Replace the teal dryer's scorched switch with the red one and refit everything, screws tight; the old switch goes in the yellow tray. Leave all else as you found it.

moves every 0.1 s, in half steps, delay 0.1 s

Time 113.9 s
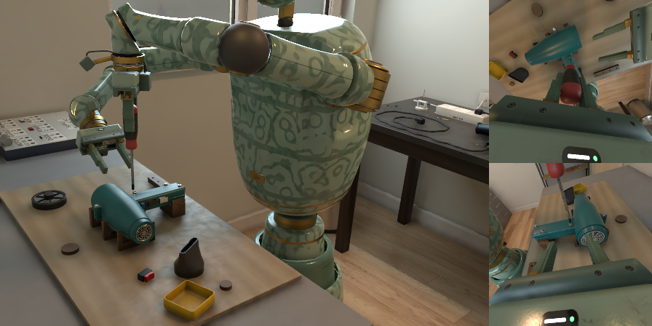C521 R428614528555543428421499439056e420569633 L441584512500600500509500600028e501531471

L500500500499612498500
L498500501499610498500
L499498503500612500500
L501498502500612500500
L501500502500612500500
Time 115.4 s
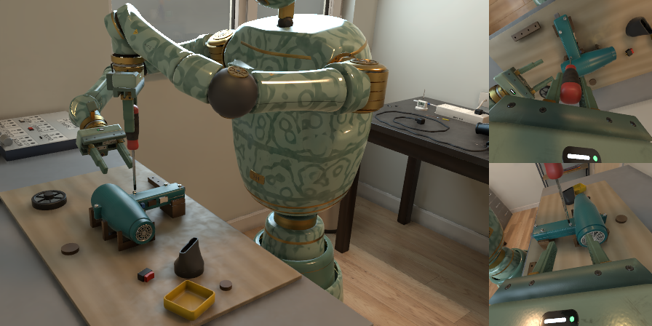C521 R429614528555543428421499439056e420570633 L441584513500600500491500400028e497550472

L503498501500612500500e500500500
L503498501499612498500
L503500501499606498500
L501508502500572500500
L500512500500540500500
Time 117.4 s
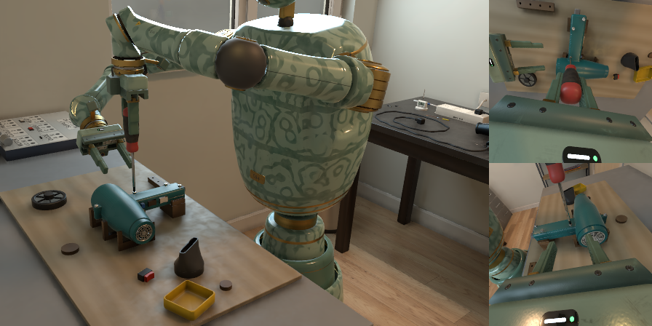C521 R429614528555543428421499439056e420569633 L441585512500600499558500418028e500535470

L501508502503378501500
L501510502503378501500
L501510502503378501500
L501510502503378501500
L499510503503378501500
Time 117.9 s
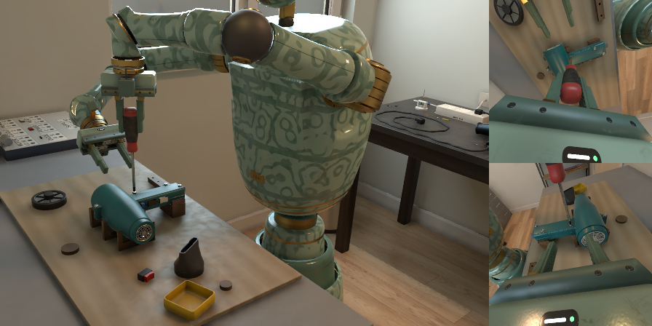C521 R429614528555543428421499439056e420569633 L441585512501600499599500517028e502524474

L499508503504378503500e507474512
L499508503502378503500e505488504
L499508503502376503500e502498499
L498508501502378503500e498504497
L498508501502378503500e499506494
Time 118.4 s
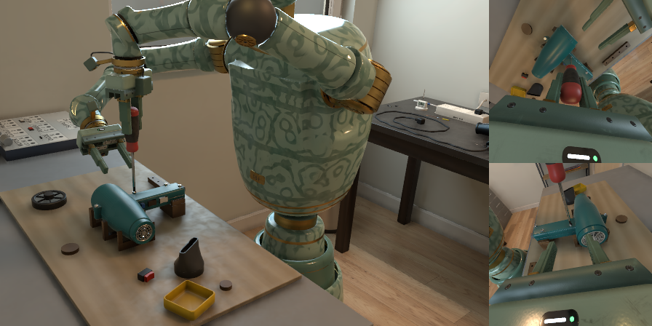C521 R429614528555543428421499439056e420570633 L442585512501600499528500596028e503518477

L497508499502378503500e501500497
L497508499502378503500e501500497
L498508501501378502500e501502497
L498508501501380502500e499508494
L498508501501378502500e502494503
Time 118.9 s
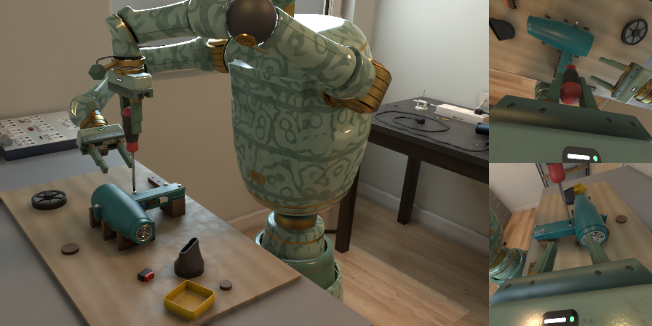C521 R429614528555543428421499439056e420569633 L442585512501600500426501567028e504518477

L499508498501378502500
L500510500501384502500
L500510500498416501500
L500508500500450500500
L500498500500478500500
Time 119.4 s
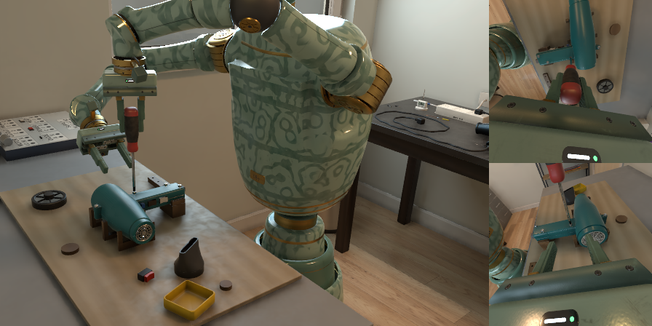C521 R429614528555543428421499439056e420569633 L442585512500600500403500474028e505512481

L500488500
hold
L502492499
hold
hold
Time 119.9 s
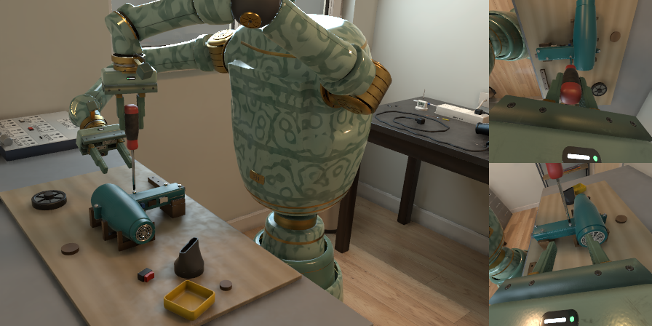C521 R429614528555543428421499439056e420569633 L441584512500600500406500465028e505511482

hold
hold
L501490502500546500500
L501482502500594500500
L502480499499610498500
L501480497499610498500
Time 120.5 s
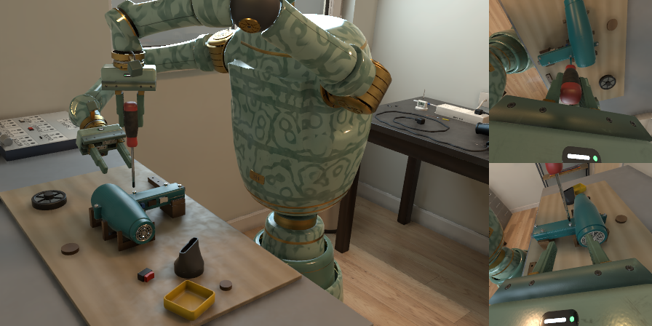C521 R429614528555543428421499439056e420569633 L441582513500600501400500499028e505513479

L499480498500610500500
L497482495500610500500
L494488490500612500500
L491494489500610500500
L488496486500610500500
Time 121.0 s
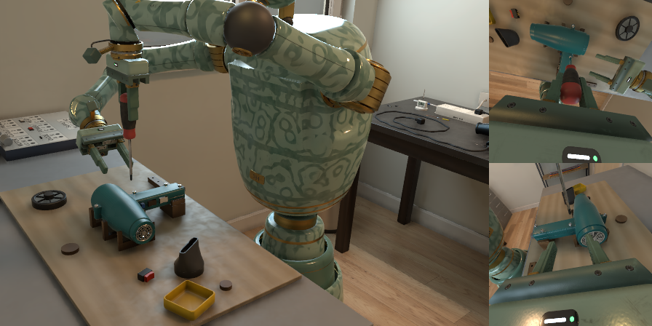C521 R429614528555543428421499439056e420569633 L440577511500600501449500586028e503523473

L484498484497612499500
L483498482498612501500
L482498480500610500500
L481498479500610500500
L479498480498610501500
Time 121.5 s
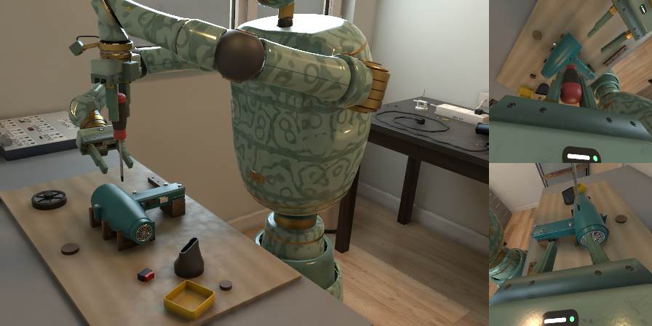C521 R429614528555543428421499439056e420569633 L436576506501600501549499587028e499534473

L479498480498612501500
L479498480500612500500
L481498479500610500500
L481498479498612501500e488514520
L482498480498612501500e492500518
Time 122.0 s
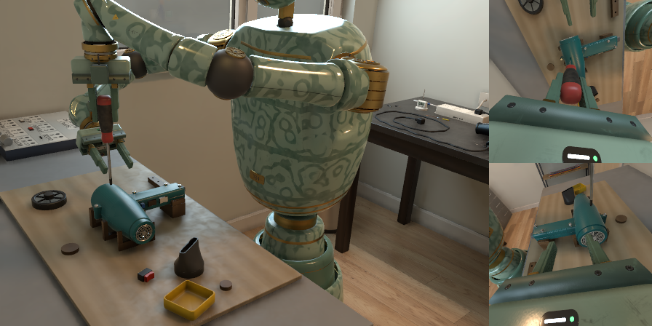C521 R429614528555543428421499439056e420569633 L430576500501600501600499502028e494543477

L483498482500612500500e495498519
L485498486501610502500e494498515
L486498487501612502500e496496514
L490498490498612501500e494498515
L493500492498612501500e498500508
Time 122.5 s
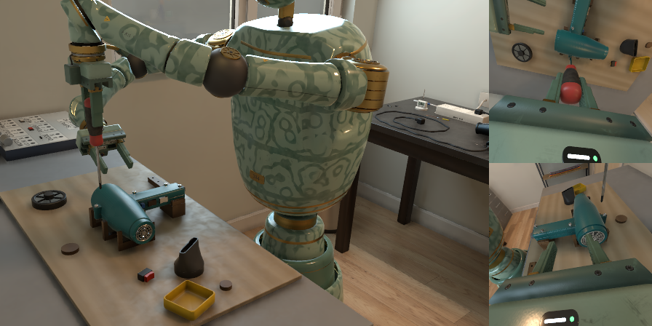C521 R429614528555543428421499439056e420569633 L425576496501600501552500415028e492543482

L497506495500612500500e499506503
L498512497500612500500e500512500
L500518500500612500500e499522498
L501518502500612500500e499528498
L503518501500612500500
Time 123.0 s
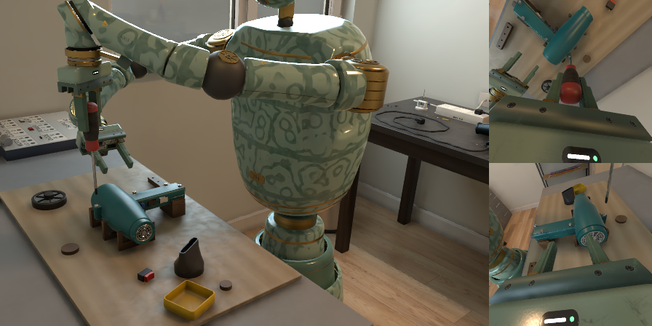C521 R429614528555543428421499439056e420569633 L424579494500600500452500412028e492546484

L503516501500606500500e492540511
L503510501499574498500e491536521
L501504502499540498500e493524525
L501500502500516500500
hold
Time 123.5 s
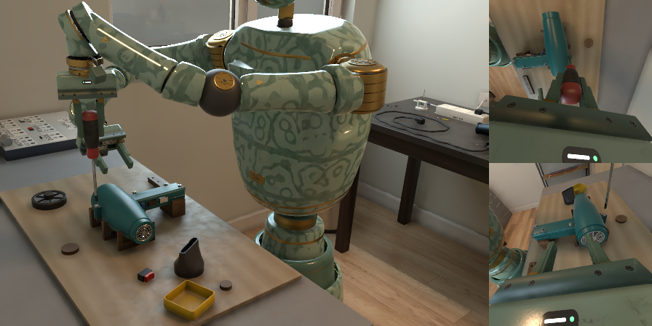C521 R428614528555543428421499439056e420569633 L424582494500600500404501471028e490554487

L502498499
L502498499500500500500
hold
hold
L498506505
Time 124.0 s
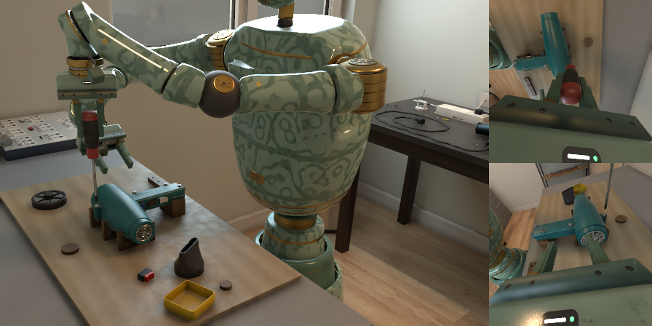C521 R429614528555543428421499439056e420569633 L424582494500600500404500473028e490555487

L496512509
L498516508
L500514504
L501508502
hold
